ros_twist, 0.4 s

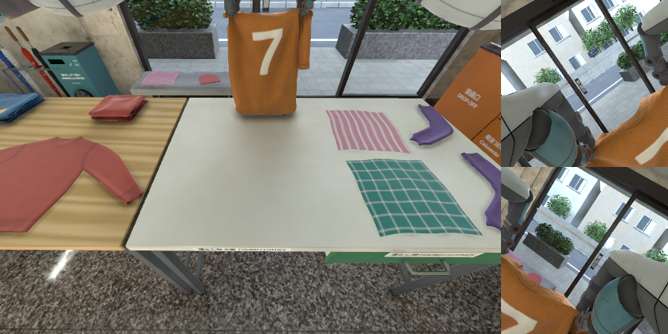R 934 -144 1179, 47 10 -88, 86 18 48, 0, tips 20 46 153, 27 64 154, 7 62 154. L 934 51 1179, 45 -9 -89, -87 19 -46, 0, tips 21 -45 153, 30 -61 154, 5 -60 154. Base. Head 0 48. Camera 244 0 1277, 67 0 -74, 0 -100 0

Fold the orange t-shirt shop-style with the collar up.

right_twist: {linear: {x: -0.025, y: 0.000, z: -0.026}, angular: {x: 0.00, y: 0.05, z: 0.00}}
right_gripper: {position: 0.000}
right_thumb: {thumb_x: 0.000, thumb_y: 0.000, thumb_z: 0.000}
right_index: {index_x: 0.000, index_y: 0.000, index_z: 0.000}
right_middle: {middle_x: 0.000, middle_y: 0.000, middle_z: 0.000}
left_twist: {linear: {x: -0.025, y: 0.000, z: -0.026}, angular: {x: 0.00, y: 0.02, z: 0.00}}
left_gripper: {position: 0.000}
left_thumb: {thumb_x: 0.000, thumb_y: 0.000, thumb_z: 0.000}
left_index: {index_x: 0.000, index_y: 0.000, index_z: 0.000}
left_middle: {middle_x: 0.000, middle_y: 0.000, middle_z: 0.000}
cmd_vel: {linear: {x: 0.000, y: 0.000}, angular: {z: 0.000}}
head: {pan: 0.00, tilt: 0.00}
